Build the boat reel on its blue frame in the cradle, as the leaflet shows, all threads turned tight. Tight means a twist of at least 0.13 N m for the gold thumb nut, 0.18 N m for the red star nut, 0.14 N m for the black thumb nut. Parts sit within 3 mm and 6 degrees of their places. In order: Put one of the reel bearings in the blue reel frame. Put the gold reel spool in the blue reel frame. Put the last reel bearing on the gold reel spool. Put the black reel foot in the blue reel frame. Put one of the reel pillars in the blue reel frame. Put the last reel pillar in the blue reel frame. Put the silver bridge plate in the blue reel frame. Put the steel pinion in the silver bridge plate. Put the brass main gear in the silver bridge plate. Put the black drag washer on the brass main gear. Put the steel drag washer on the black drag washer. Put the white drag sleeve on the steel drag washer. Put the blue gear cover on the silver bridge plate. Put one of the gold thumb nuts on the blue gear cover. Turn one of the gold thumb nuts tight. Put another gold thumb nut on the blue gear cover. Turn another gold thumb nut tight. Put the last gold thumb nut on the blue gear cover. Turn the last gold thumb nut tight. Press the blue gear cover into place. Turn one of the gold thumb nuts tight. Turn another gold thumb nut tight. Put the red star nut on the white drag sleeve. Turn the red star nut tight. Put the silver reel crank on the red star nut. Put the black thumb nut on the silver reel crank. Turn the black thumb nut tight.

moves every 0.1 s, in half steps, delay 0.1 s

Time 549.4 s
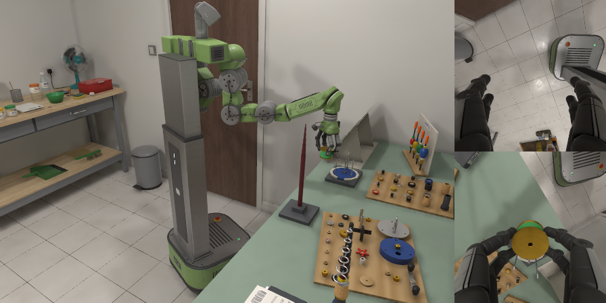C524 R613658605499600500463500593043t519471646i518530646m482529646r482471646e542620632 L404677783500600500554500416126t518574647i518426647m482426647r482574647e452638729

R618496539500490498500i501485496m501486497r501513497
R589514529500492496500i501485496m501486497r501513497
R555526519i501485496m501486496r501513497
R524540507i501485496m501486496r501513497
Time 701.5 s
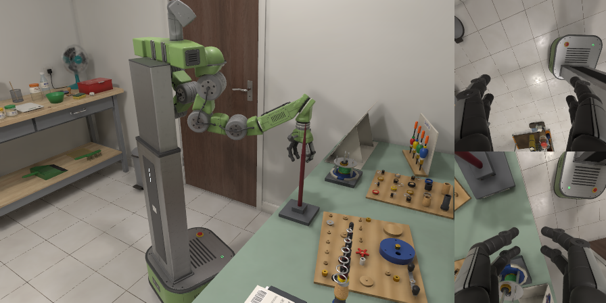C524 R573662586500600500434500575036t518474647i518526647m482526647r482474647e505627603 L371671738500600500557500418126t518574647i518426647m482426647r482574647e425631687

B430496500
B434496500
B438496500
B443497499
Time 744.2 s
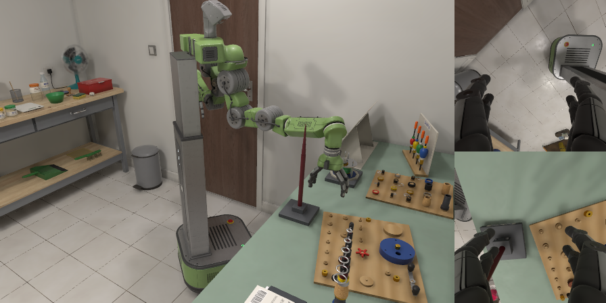C524 R594672541500600500579500438116t518434647i518566647m482566647r482434647e540615596 L445671792500600500528500404126t518574647i518426647m482426647r482574647e476632726

R498506498
R498498502498500498500
hold
hold
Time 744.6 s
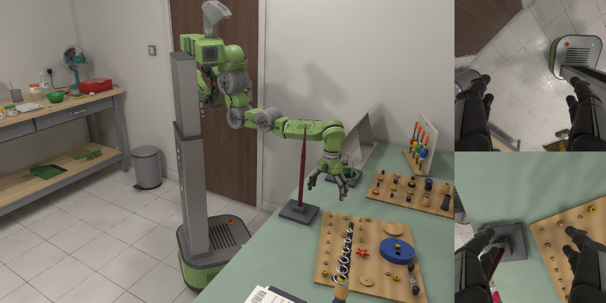C524 R593674540501600500577500436116t518434647i518566647m482566647r482434647e540617595 L445671792500600500528500404126t518574647i518426647m482426647r482574647e476632726

B500499500
B504494502
B510485506
B517473511
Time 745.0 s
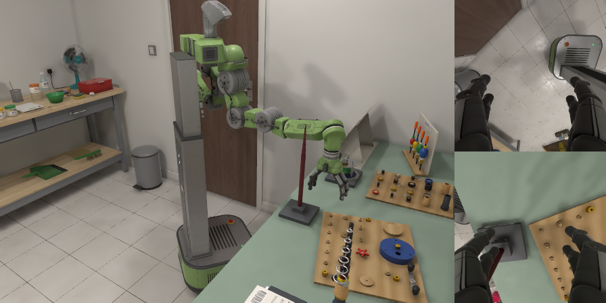C524 R594674540501600500577499436116t518434647i518566647m482566647r482434647e540617595 L445671791500600500529500404126t518574647i518426647m482426647r482574647e476632726

B523462514
B529454517
B533448519
B535445521
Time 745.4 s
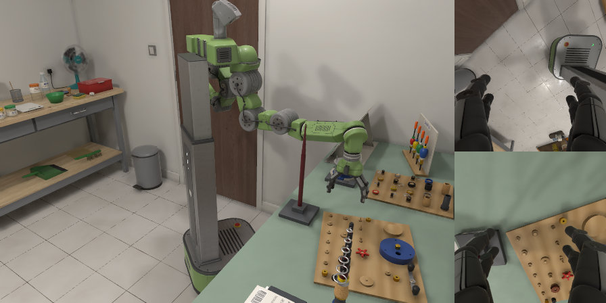C524 R615674532501600500580499440116t518434647i518566647m482566647r482434647e556617587 L455671777500600500533500405126t518574647i518426647m482426647r482574647e487632715

B535444522
B535447521
R497496505500500500500 B532451519
B528457517
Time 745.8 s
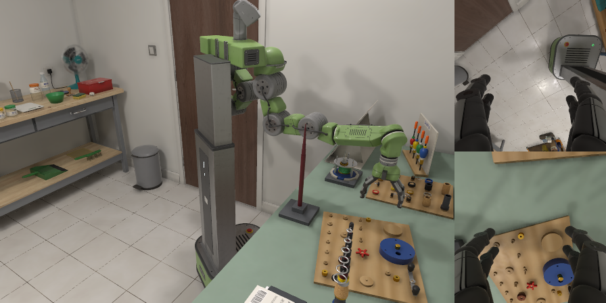C524 R648675523500600500584500445116t518434647i518566647m482566647r482434647e588617572 L472671756500600500539500408126t518574647i518426647m482426647r482574647e510632695

B522464514
B515475510
B508486505
hold
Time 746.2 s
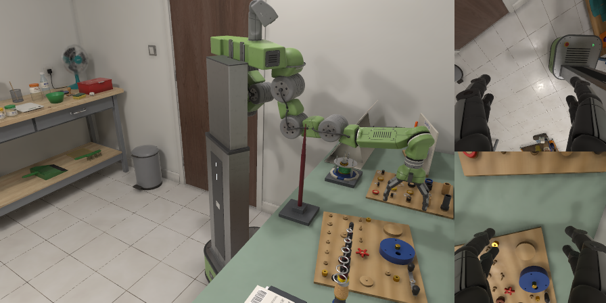C524 R663675519500600500585500448116t518434647i518566647m482566647r482434647e601617567 L480670747499600500542500409126t518574647i518426647m482426647r482574647e519632687

R492490505
hold
hold
hold
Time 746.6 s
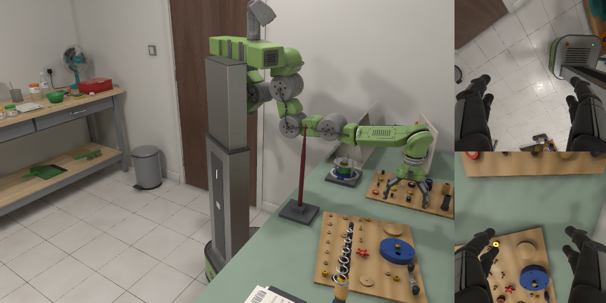C524 R662673520501600500585499448116t518434647i518566647m482566647r482434647e601617567 L478671748500600500542500409126t518574647i518426647m482426647r482574647e519632687

hold
hold
hold
hold
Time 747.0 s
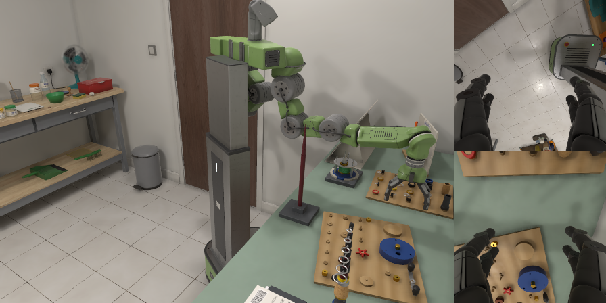C524 R663674519500600500585500448116t518434647i518566647m482566647r482434647e601617567 L479671747500600500542500409126t518574647i518426647m482426647r482574647e519632687

hold
R489494485500504500500
R477492464500508500500
R458500431500514500500
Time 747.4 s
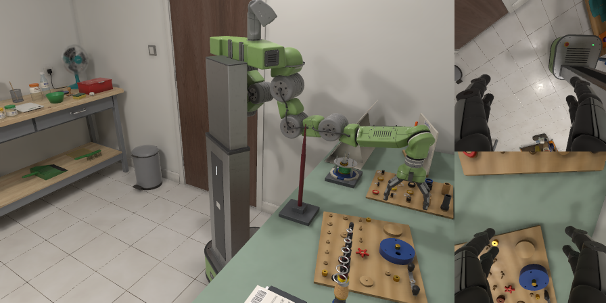C524 R660673516500600500584500446116t518434647i518566647m482566647r482434647e601616565 L479671748500600500542500409126t518574647i518426647m482426647r482574647e519632687

R442512402500520500500e486506449
R429520383500526500500e485512435
R424524376498528500500e482506429 Le498504502
R426526377498528500500e482494427 Le500498500
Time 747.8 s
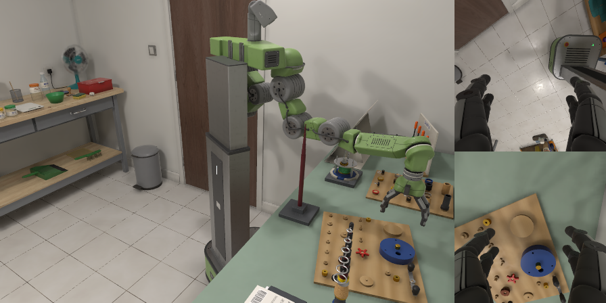C524 R647678494500600501574501432116t518434647i518566647m482566647r482434647e598617552 L479671747500600500542500409126t518574647i518426647m482426647r482574647e519633687

R433528389498524500500
R450536420498518500500
R466540449496512500500
R484526477
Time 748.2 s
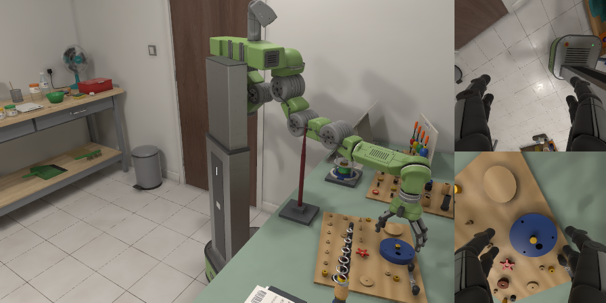C524 R637684476500600501564501423116t518434647i518566647m482566647r482434647e596615542 L479671747500600500542500409126t518574647i518426647m482426647r482574647e519632687

R496508494
R500500502498500498500
hold
R500500502e502486498
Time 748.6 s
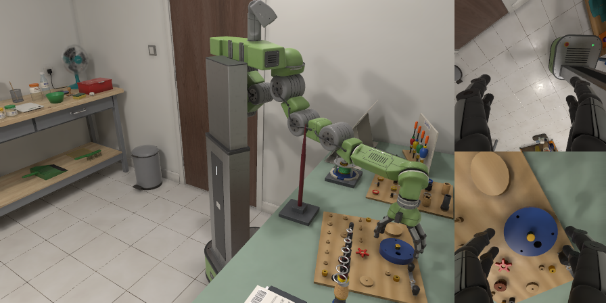C524 R636686474500600500563500422116t518434647i518566647m482566647r482434647e596616540 L479671748500600500542500409126t518574647i518426647m482426647r482574647e519632687

R502506502
R504512502
R502526504
R502528502
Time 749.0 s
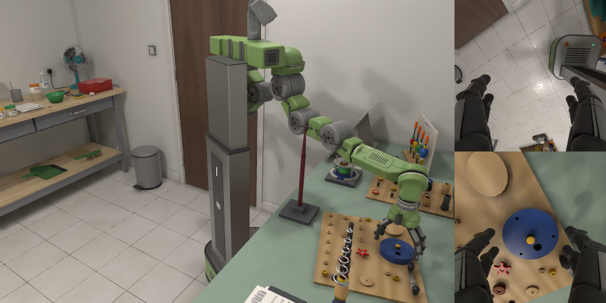C524 R637689474500600500563500422116t518434647i518566647m482566647r482434647e596614540 L479671747500600500542500409126t518574647i518426647m482426647r482574647e519632687

R500528502
R498518500t500504500i500498500m500498500r500502500
R498508500t500510500i500492500m500492500r500508500
Rt500513500i500489500m500489500r500512500
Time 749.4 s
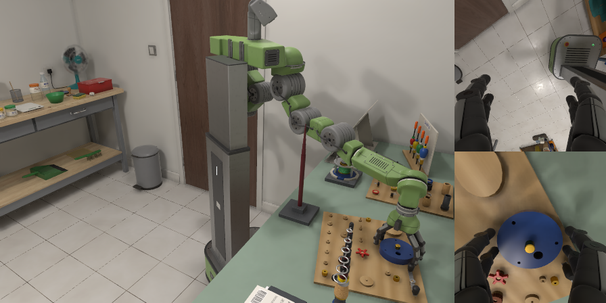C524 R637694474500600500563500422113t518436647i518565647m482565647r482435647e597616539 L479671747500600500542500409126t518574647i518426647m482426647r482574647e519632687

Ri500489500m500489500r500511500
Rt500499500i500499500m500499500r500501500
Rt500502502i500491502m500490502r500509502
Rt500510502i500480502m500479502r500520502
Rt500515502i500474501m500473501r500527501
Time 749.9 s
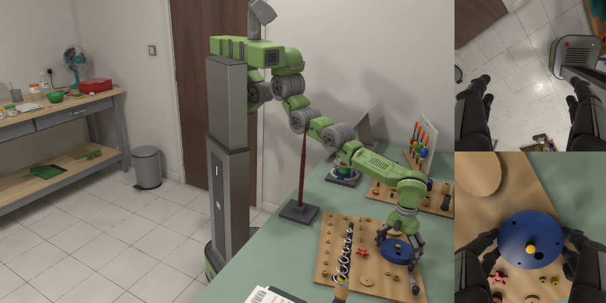C524 R637694474500600500563500422099t518442647i518557647m482558647r482443647e597616539 L479671747500600500542500409126t518574647i518426647m482426647r482574647e519632687

Rm500476500
Ri500477500
Rr500526500
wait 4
R500500504
hold
hold
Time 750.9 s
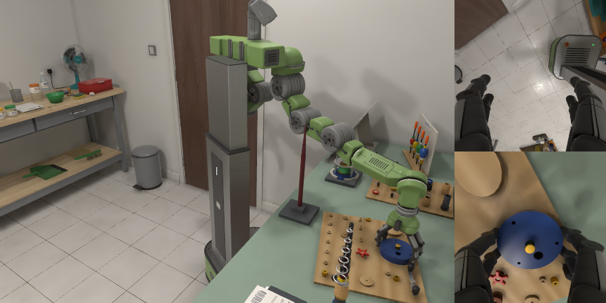C524 R637694475500600500563500422094t518444648i518554648m482555648r482444647e597616539 L479671747500600500542500409126t518574647i518426647m482426647r482574647e519632687

hold
R498484500
R498468502
R500456504500488500500
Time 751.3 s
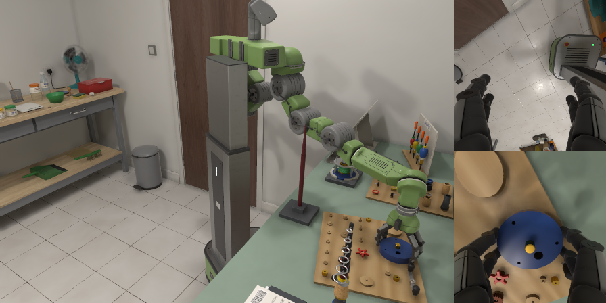C524 R637692475500600500563500422094t518444648i518554648m482555648r482444647e597615539 L479671747500600500542500409126t518574647i518426647m482426647r482574647e519632687

R501458512500472500500
R504464520500444500500
R506472528500422500500
R507478532500406500500
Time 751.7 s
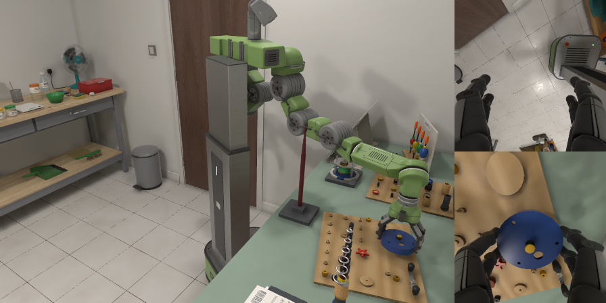C524 R638685477500600500582500443094t518444648i518554648m482555648r482444647e596615542 L479671747500600500542500409126t518574647i518426647m482426647r482574647e519632687

R507482534500398500500
R509484535500396500500
R509484535500396500500
R507484534500396502500
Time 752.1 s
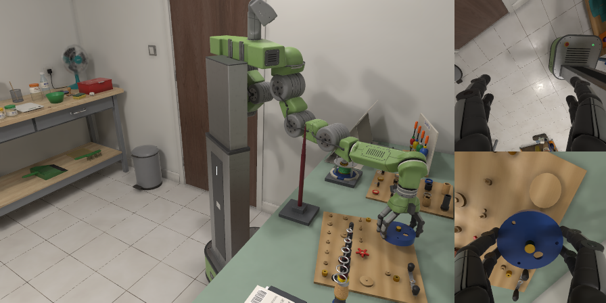C524 R640682484501600500599499512094t518444648i518554648m482555648r482444647e595619547 L479671747500600500542500409126t518574647i518426647m482426647r482574647e519632687

R507482534500394502500
R509482535500394500500
R509484535500396500500
R507484536500396500500
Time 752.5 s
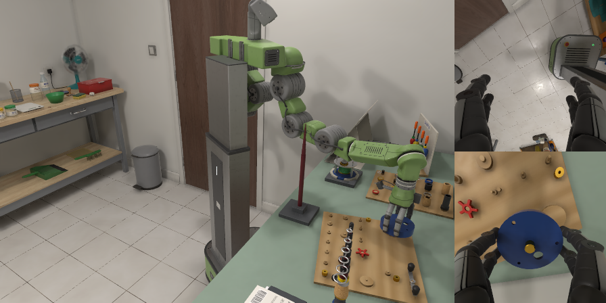C524 R642678492500600499555500583094t518444648i518554648m482555648r482444647e595624553 L479671747500600500542500409126t518574647i518426647m482426647r482574647e519632687

R507482534500396500500
R507482534500394500500
R509482535500394500500
R507484536500396502500
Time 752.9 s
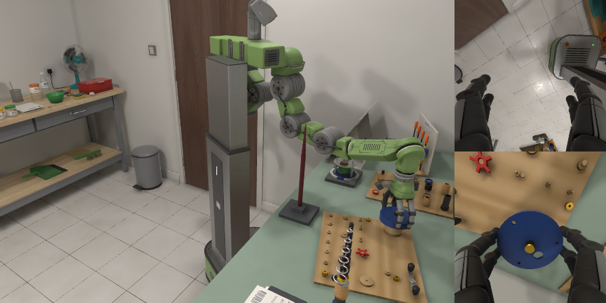C524 R643676498501600499492501600094t518444648i518554648m482555648r482444647e594626556 L479671747500600500542500409126t518574647i518426647m482426647r482574647e519632687

R507484534500398502500
R507486534500400500500
R506488530500408500500
R504498522500432500500
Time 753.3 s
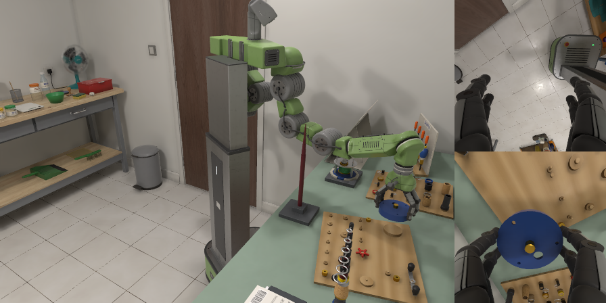C524 R645673505501600499427501569094t519444648i518554648m482555648r482444647e595629560 L479671747500600500542500409126t518574647i518426647m482426647r482574647e519632687

R503508516502458500500
R501508508502480500500
hold
hold
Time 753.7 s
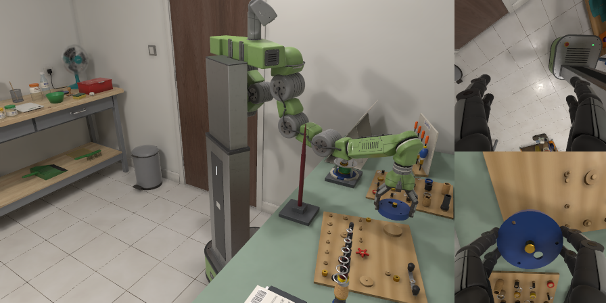C524 R646674507500600500411500546094t519444648i518554648m482555648r482444647e595632562 L479671747500600500542500409126t518574647i518426647m482426647r482574647e519632687

hold
hold
B499500501
R498498502 B494503508
B483508521
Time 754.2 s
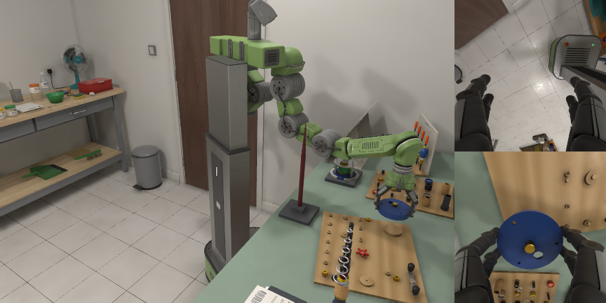C524 R646674508500600500411500546094t519444648i518554648m482555648r482444647e595631562 L478671747500600500542500409126t518574647i518426647m482426647r482574647e519632687

B470514537
B458519551
B449523562
B442525569
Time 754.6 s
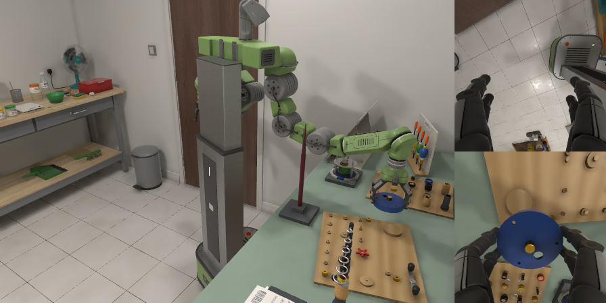C524 R645674526500600500406500533094t519444648i518554648m482555648r482444647e586632573 L445671740500600500554500416126t518574647i518426647m482426647r482574647e493632686

B440526572
B441525571
B446523566
B453520558
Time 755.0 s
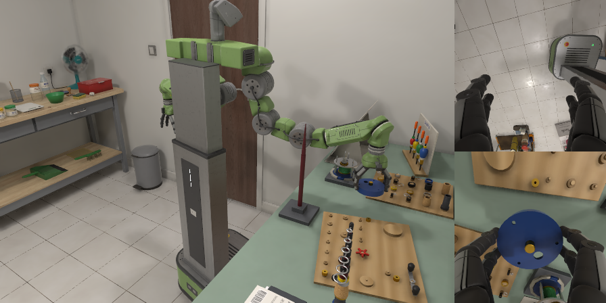C524 R637674552501600500401500513094t519444648i518554648m482555648r482444647e571632586 L399671721500600500570500429126t518574647i518426647m482426647r482574647e458632678

B463517546
Rt499514500i501477500m501476500r501527500 B474512532
B487506516
hold
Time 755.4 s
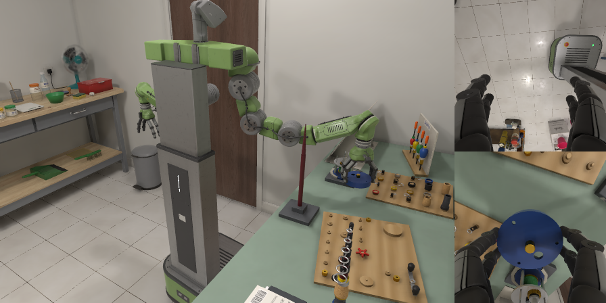C524 R632673564501600500400501503094t518444648i518554648m482555648r482444647e563632591 L377671708501600500577500436126t518574647i518426647m482426647r482574647e441632671

hold
hold
hold
hold
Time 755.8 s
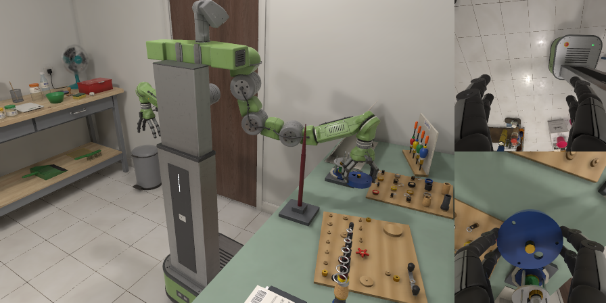C524 R634675564500600500400500504094t518444647i518554648m482555648r482444647e564632591 L380671708500600500577500436126t518574647i518426647m482426647r482574647e442632671

R492472503501512498500
R496454511500528500500
R500452523500554500500
R502462533500578500500
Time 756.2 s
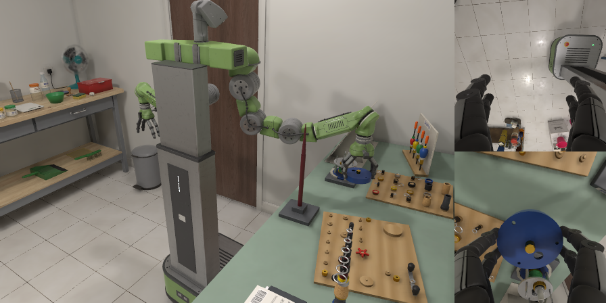C524 R633669565501600500402500517094t518444647i518554648m482555648r482444647e564629591 L379671708500600500577500436126t518574647i518426647m482426647r482574647e441632671

R502468539502594501500
R501468541502600501500
R499468540502602501500
R499468540500604500500
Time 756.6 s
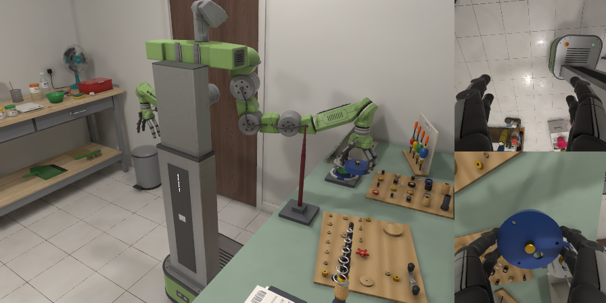C524 R634662575501600500441500581094t518444647i518554648m482555648r482444647e562619596 L379671708500600500577500436126t518574647i518426647m482426647r482574647e441632671

R501470541500604500500
R501470543502604501500
R501468541502602501500e498470516
R499468540502602501500e502484516
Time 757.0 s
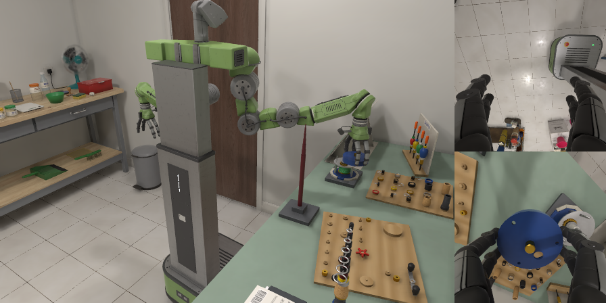C524 R634657582501600500503500600094t518444647i518554648m482555648r482444647e561613599 L379671708500600500577500436126t518574647i518426647m482426647r482574647e441632671

R501470541502604501500e502490516
R501472541502604501500e502490516
R501480541502604501500e502492516
R499490540500604500500e501498515
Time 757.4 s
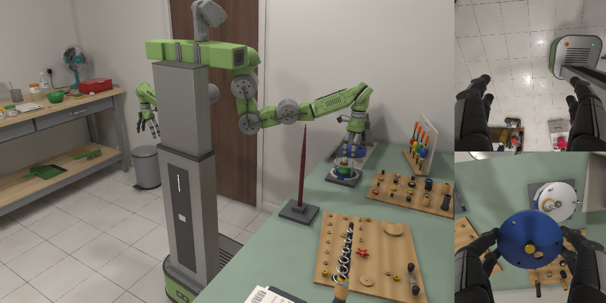C524 R635651592501600500576499565094t518444647i518554648m482555648r482444647e561610603 L379671708500600500577500436126t518574647i518426647m482426647r482574647e441632671

R499498540500602500500e498500516
R499498540502602501500e501500515
R499496540502604501500i501477500m501476500r501526500e501500515
R501496541502604501500i501477500m501476500r501526500e501502515
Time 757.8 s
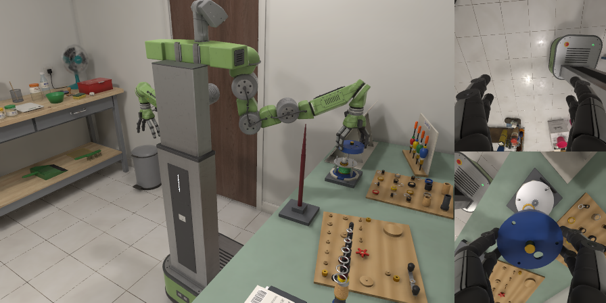C524 R635651599500600500600500506094t518444647i518554648m482555648r482444647e561610605 L379671708500600500577500436126t518574647i518426647m482426647r482574647e441632671

R501496541501602498500i501477500m501476500r501526500e501498515
R501498541501602498500i501477500m501476500r501527500e501500515
R500500539502598501500i501477500m501476500r501527500e501502515
R500502534502590501500i501477500m501476500r501526500e501502513
